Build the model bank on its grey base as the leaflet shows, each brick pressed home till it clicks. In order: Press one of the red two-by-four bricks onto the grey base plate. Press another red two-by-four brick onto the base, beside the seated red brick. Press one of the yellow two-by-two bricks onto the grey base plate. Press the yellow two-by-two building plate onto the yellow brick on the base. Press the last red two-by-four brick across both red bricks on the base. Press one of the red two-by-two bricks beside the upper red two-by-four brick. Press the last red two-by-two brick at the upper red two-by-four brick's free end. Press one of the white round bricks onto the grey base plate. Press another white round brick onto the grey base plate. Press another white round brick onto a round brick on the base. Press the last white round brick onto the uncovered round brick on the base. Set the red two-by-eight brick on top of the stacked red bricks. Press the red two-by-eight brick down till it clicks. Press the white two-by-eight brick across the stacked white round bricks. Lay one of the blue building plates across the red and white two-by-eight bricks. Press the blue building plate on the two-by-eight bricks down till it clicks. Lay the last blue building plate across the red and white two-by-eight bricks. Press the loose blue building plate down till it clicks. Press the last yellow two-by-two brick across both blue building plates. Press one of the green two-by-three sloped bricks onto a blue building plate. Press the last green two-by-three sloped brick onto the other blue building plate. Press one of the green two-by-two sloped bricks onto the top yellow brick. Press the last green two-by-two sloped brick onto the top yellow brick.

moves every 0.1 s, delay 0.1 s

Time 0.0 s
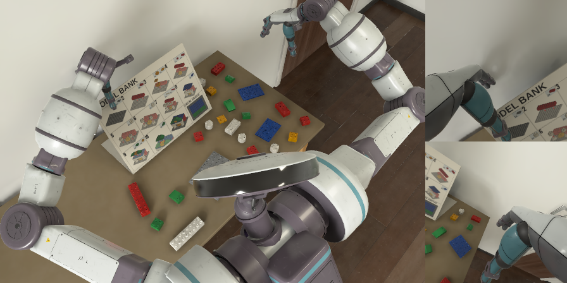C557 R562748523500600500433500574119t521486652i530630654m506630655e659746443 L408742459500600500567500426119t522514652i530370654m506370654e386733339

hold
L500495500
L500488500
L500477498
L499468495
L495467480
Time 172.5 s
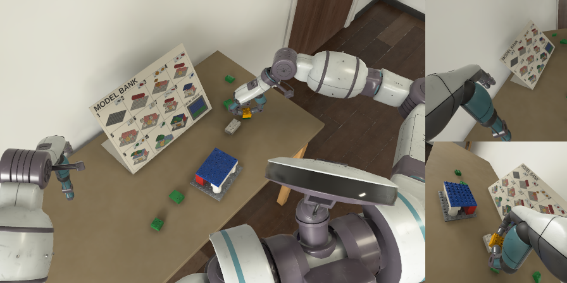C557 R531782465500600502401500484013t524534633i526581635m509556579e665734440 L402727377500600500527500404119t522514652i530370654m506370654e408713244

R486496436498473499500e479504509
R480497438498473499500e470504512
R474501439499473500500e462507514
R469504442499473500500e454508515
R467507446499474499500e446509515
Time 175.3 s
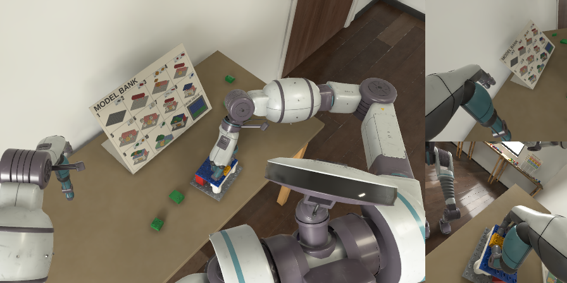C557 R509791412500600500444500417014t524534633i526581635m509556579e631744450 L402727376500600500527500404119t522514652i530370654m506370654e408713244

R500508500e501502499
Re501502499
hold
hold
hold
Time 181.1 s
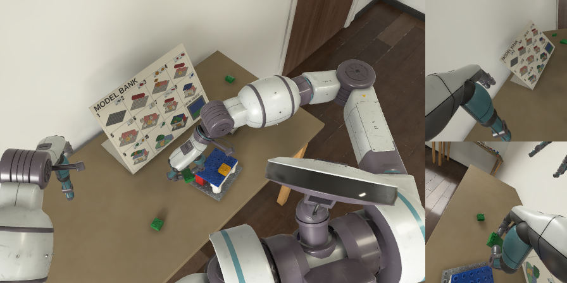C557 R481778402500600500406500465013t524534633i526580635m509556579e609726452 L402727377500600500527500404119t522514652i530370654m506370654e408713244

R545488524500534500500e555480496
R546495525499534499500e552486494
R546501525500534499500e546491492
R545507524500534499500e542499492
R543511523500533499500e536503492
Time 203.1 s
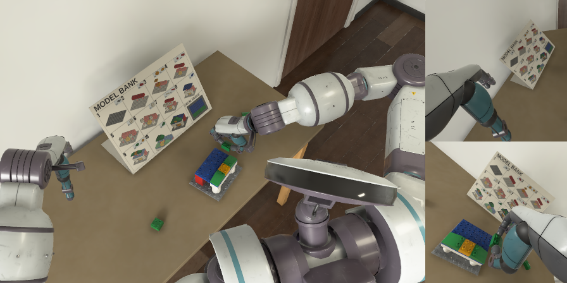C557 R512777423500600501417499556013t524534633i526580636m509556578e644714447 L402727377500600500527500404119t522514652i530370654m506370654e408713244

R499519473
R499517488
R500513497
R500507500
hold
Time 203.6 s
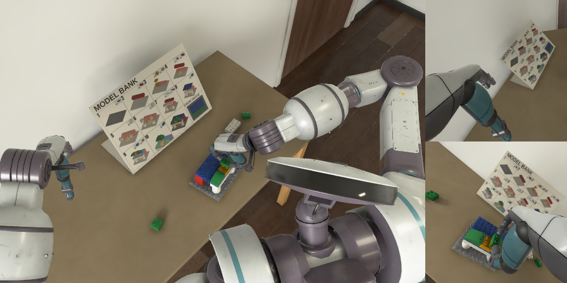C557 R512784416500600500417500555013t524534633i526580636m509556578e640719449 L402727377500600500527500404119t522514652i530370654m506370654e408713244

hold
hold
R500501501
R500503501
R500504501
R500504500
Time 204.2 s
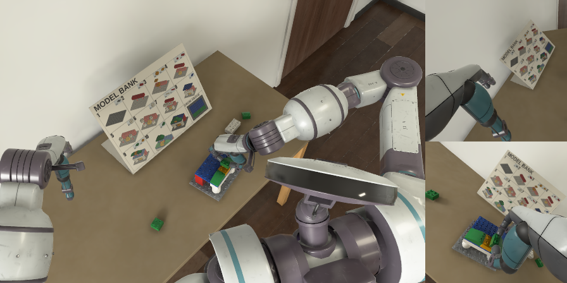C557 R512785416500600500416500555013t524534633i526580636m509556578e640720449 L402727377500600500527500404119t522514652i530370654m506370654e408713244

R500503500
R500504500
hold
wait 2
R500505500
R500507500
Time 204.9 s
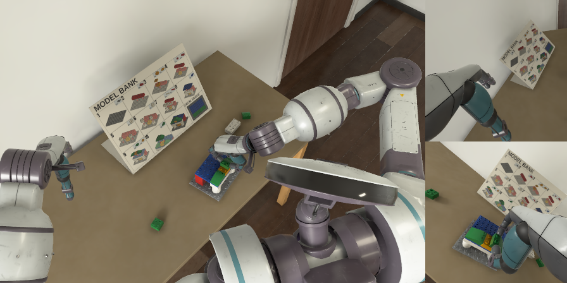C557 R512786416500600500416500555013t524534633i526581636m509556578e640721449 L402727376500600500527500404119t522514652i530370654m506370654e408713244

R500509500
R500510500
hold
hold
hold
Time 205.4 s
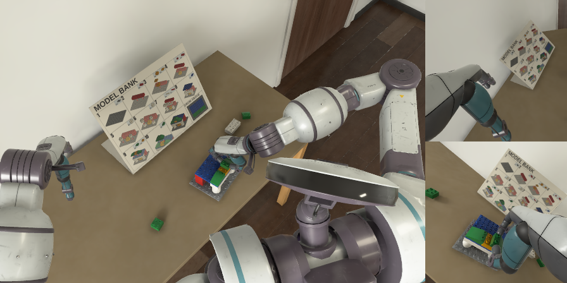C557 R512787416499600500417499555013t524534632i526581635m509556578e640722449 L402727376500600500527500404119t522514652i530370654m506370654e408713244

R499504501t500506498i501493497
R499500501t500501500i500499500
Rt500499500i500501500
R500500500
Rt500498500i500501500
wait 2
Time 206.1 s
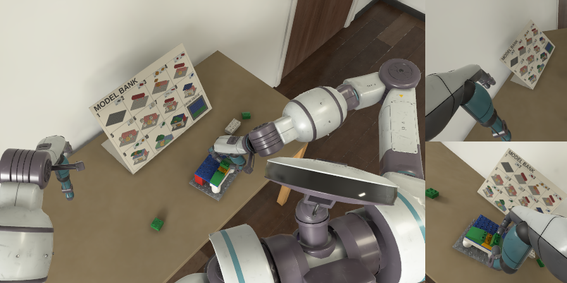C557 R512787416500600500416500555017t524532633i526583635m509556578e640722449 L402727377500600500527500404119t522514652i530370654m506370654e408713244

R500493500e498491499
R500484500t500501500e500485499
R500471500e502478498
R501466503500499500500t500499500i500502500m500499504e507479497
R505466519500495500500t500497500i499504500m500498508e521481493
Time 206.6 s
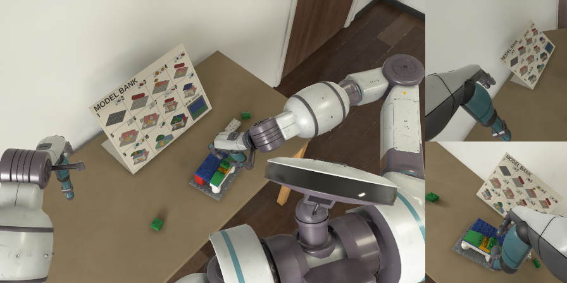C557 R512777416500600500416500555017t524532633i526584635m509555579e641714448 L402727377500600500527500404119t522514652i530370654m506370654e408713244

R510473537500490500500m500498509e534489489
R515484552500487500500m500500508e542498487
R517495559500485500500m500501506e539505487
R517509560499484500500m500501504e532514490 Le499502501
R516516560500484500500e525516492
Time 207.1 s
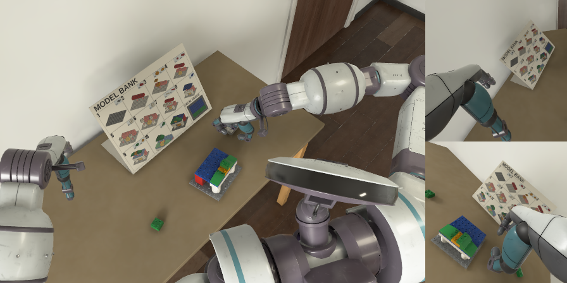C557 R518770437500600500407500537021t524530633i525587636m509554591e655712444 L402727377500600500527500404119t522514652i530370654m506370654e408712244

R516523558500485500500m500500501
R515522558500485501500m500500501
R516525557500484500500
R516526556501484500500
R514528553501485500500e494522503
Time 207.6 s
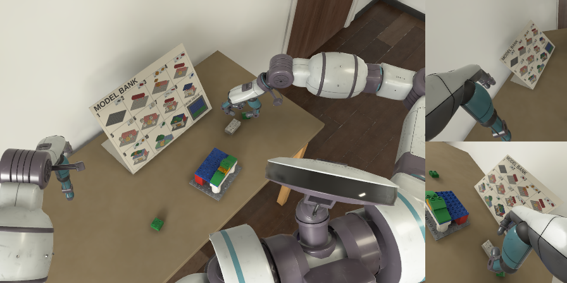C557 R527782469500600499400500508021t524530633i525587636m509554593e663725441 L402727377500600500527500404119t522514652i530370654m506370654e408713244

R513528549501486500500e490520504
R511525541501488500500e487518505
R509521532501490500500e489516504
R506518520501494500500
R503513512501497500500
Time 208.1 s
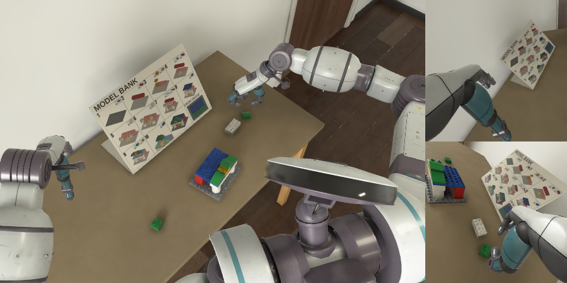C557 R532794487499600500401499490021t524530633i525587636m509554593e659733443 L402727377500600500527500404119t522514652i530370654m506370654e408713244

R501507505
R500503502500499499500
hold
R500500500
hold
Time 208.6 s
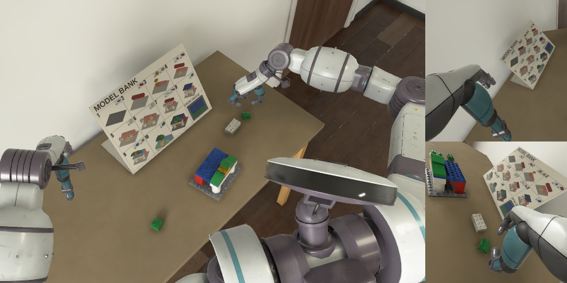C557 R532796489500600500401500488021t524530633i525587636m509554593e657735444 L402727377500600500527500404119t522514652i530370654m506370654e408713244

R501502497
R501506493
R501513491500501500500
R501518493
R501522496e503507498
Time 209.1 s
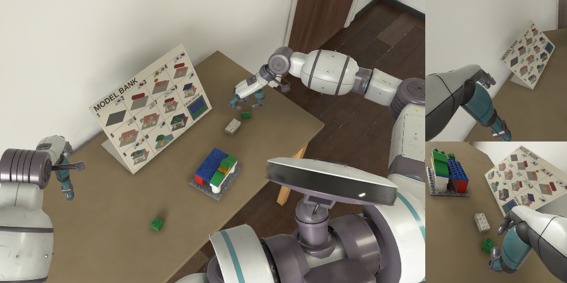C557 R533801486500600500401500488021t524530633i525587636m509554593e659737443 L402727376500600500527500404119t522514652i530370654m506370654e408713244

R501523497
R500520497t500503500i500496499
R500514498t500507501i501493500
R500506500t500510500i501490500
R500502500t500509500i501489500
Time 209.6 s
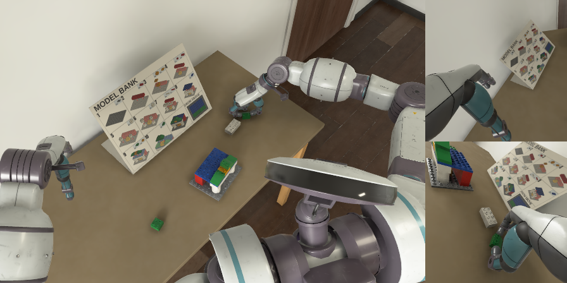C557 R533809485500600500401500488014t524534634i526583635m509554593e659741442 L402727377500600500527500404119t522514652i530370654m506370654e408713244

Rt501501498i501496498m500500499
Rt501506496i502492495m500500496
Rt502511494i503488493
Ri502489494m500500496
Rt501514495i502486494m500500496
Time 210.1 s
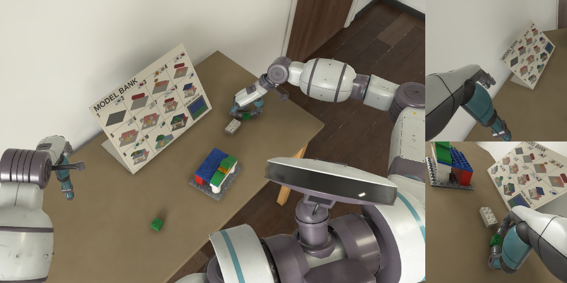C557 R533809485500600500401500488013t525534633i527581635m509554589e659741442 L402727377500600500527500404119t522514652i530370654m506370654e408713244

R500499500m500500496
R500492500m500500496
R500483500
R500470499500499500500m500500496e501486501
R499463495500496500500e501483501
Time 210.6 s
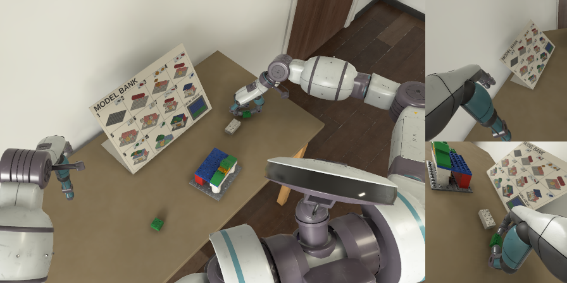C557 R533805485500600500401500488013t524534633i526581635m509554583e659740442 L402727377500600500527500404119t522514652i530370654m506370654e408713244

R494462485500485500500m500500497e493485504
R491469473500474500500m500501498e486494506
R488474467500468500500e479497508
R488478465499466500500e475497509
R487479464499465499500e470496510
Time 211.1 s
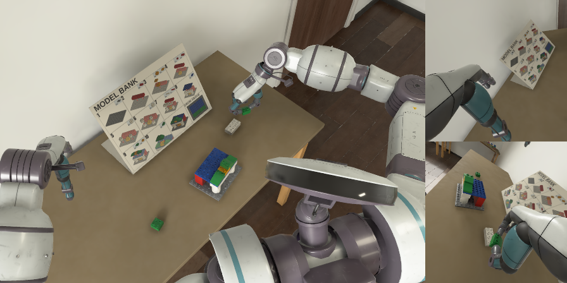C557 R530789475499600501411500455013t524534633i526581635m509555579e655734444 L402727377500600500527500404119t522514652i530370654m506370654e408713244

R487480463499465499500e468495510
R487480463500465499500e465494510
R487481463499465499500e464495509
R487482462499465499500e462495508
R487483462499466499500e461493507
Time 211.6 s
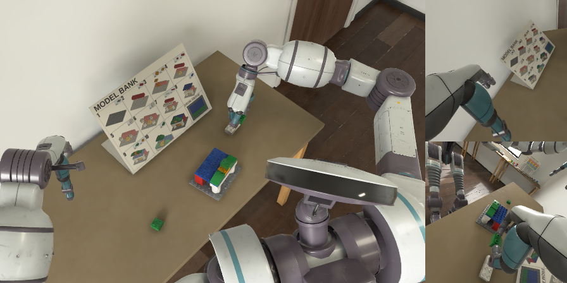C557 R523778454499600500457500410013t524534633i526581635m509555579e636731450 L402727377500600500527500404119t522514652i530370654m506370654e408713244

R486484461499466499500e459492506
R486484461499465499500e458493505
R486485460500465499500e456493504
R486488460500465499500e457493502
R486494459500465499500e456492501
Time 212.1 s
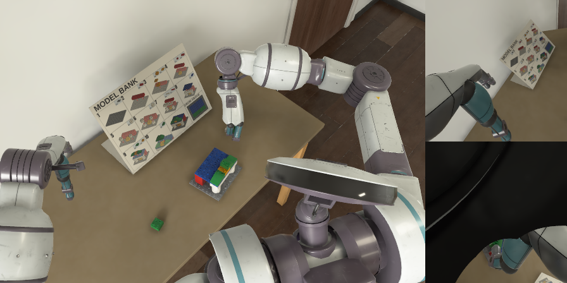C557 R516770435499600500515500401013t524534633i526581635m509555579e617728452 L402727377500600500527500404119t522514652i530370654m506370654e408713244

R486499459500465499500e458479499
R486505459500466499500e456465496
R486505459499466500500e457459493
R487508460499467500500e457466491
R488511463500469500500e459467489
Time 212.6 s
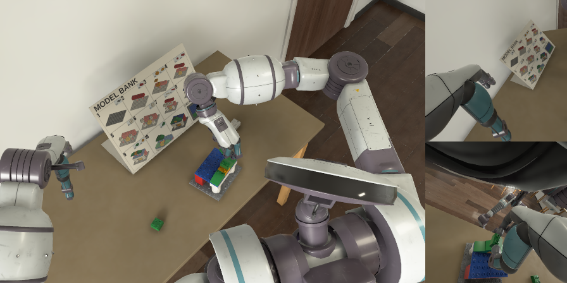C557 R509772415500600500568500427013t524534633i526581635m509555579e595713450 L402727376500600500527500404119t522514652i530370654m506370654e408713244

R491520474500478500500e467482491
R495528485500487500500e480502496
R499529495e491514500
R500521499
R500510501
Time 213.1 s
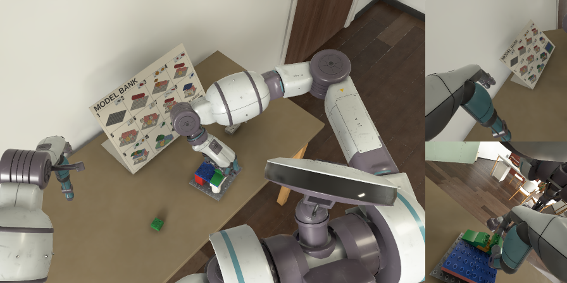C557 R507783407500600500583500444013t524534633i526581635m509555579e586712448 L402727377500600500527500404119t522514652i530370654m506370654e408713244

R500503499500500500500
hold
hold
hold
R501502502
R501503504
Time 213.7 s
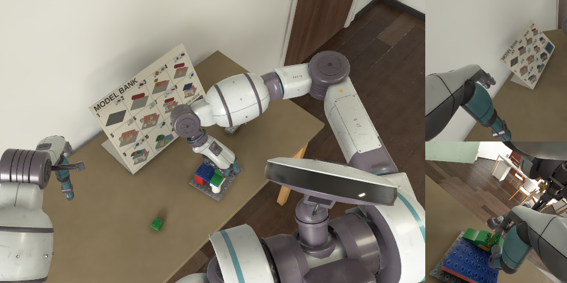C557 R507784407500600500583500444013t524534633i526581635m509555579e586713448 L402727377500600500527500404119t522514652i530370654m506370654e408713244

R501504504
R500504502
R500504500
R500504500
hold
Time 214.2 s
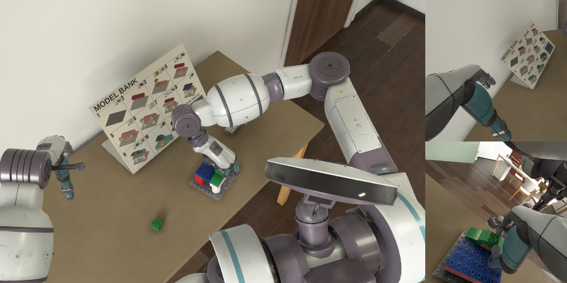C557 R507786408500600500583500444013t524534633i526581635m509555579e586714448 L402727377500600500527500404119t522514652i530370654m506370654e408713244

hold
hold
R500504500
R500507500
R500509500t502513496m500500499
R500510500
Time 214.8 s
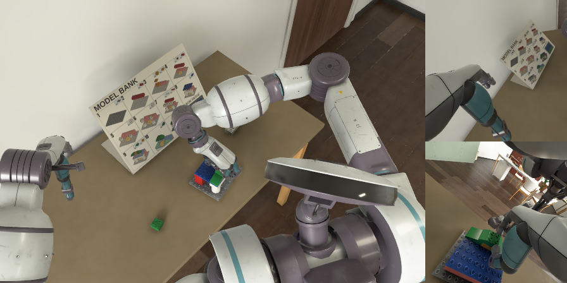C557 R507787408500600500583500444013t524534633i526581635m509555579e586715449 L402727376500600500527500404119t522514652i530370654m506370654e408713244

hold
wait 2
R500504501t500507498i501493498e501498500
R500500501t499500500i500499500
Rt500499500i500501500
R501500500
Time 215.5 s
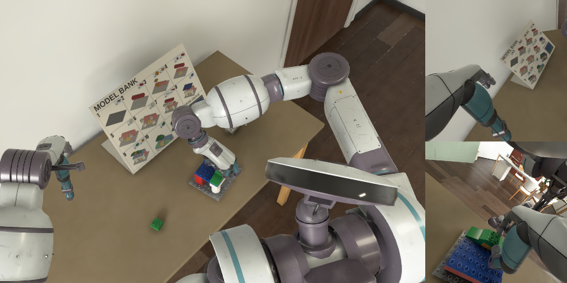C557 R507787408500600500583500444014t524534633i526582635m509555578e586714448 L402727376500600500527500404119t522514652i530370654m506370654e408713244

Rt500499500
Rt500499500i500501500
hold
R500496500t501499500
R500489500500501500500
R500478500i500499500
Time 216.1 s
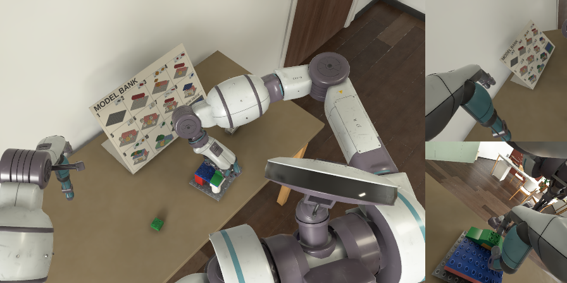C557 R507786408500600500583500444017t525532633i526583635m509555578e586713448 L402727377500600500527500404119t522514652i530370654m506370654e408713244

R500469500i500501500m500499503e503480498
R505463507500503500500t499497500i499504500m500500507e510478499
R514462520500508500500t499493501i499508500m500500507e526479502
R524465534500513500500t499491504i498510503m500500508e540484505
R531471543499516500500t495490510i497511509m500500507e548486504
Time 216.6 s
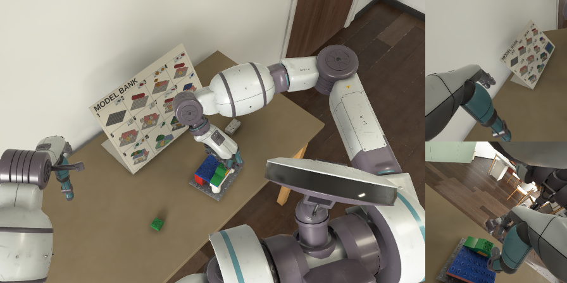C557 R510770413500600500578500438025t524527634i525589635m509555585e596704449 L402728376500600500527500404119t522514652i530370654m506370654e408713244

R534478546499517500500t496493508i498507508m500500506e550490503
R533484546500517499500i499503505e547495502
R529488542500515499500t501499501e539498500
R524493535500512499500t502500501i500500501e531499500 Le500501500
R519498527500509499500e524500499
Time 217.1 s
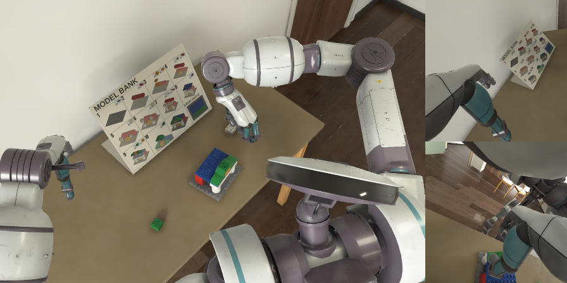C557 R526760435500600499558500419038t521518643i522598644m509555592e618702450 L402728376500600500527500404119t522514652i530370654m506370654e408714244

R513496520501507500500 Le501495498
R509501511
hold
hold
hold
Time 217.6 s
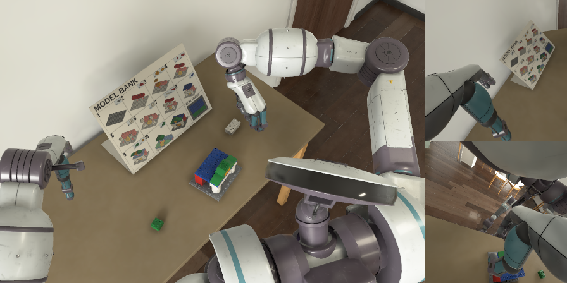C557 R532759442500600500551500414038t522518643i522598645m509555592e622701449 L402727376500600500527500404119t522514652i530370654m506370654e408713244

hold
hold
hold
hold
hold
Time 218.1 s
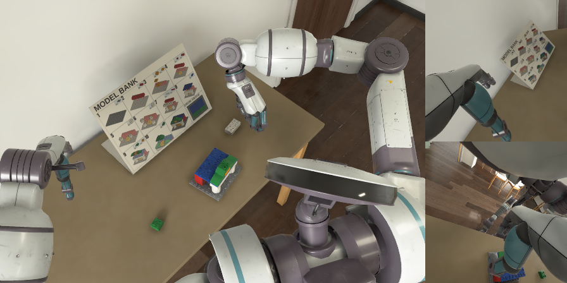C557 R531759442500600500551500414038t522518643i522598645m509555592e622701449 L402727377500600500527500404119t522514652i530370654m506370654e408713244

hold
hold
hold
hold
hold
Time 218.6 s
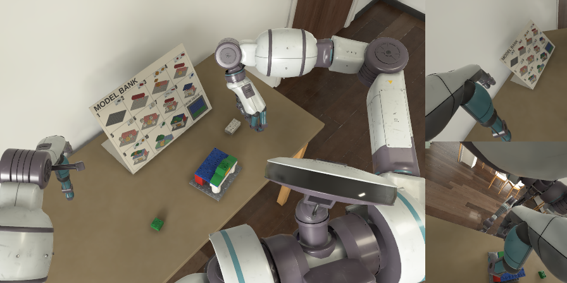C557 R531759442500600500551500414038t522518643i522598645m509555592e622701449 L402727377500600500527500404119t522514652i530370654m506370654e408713244

done
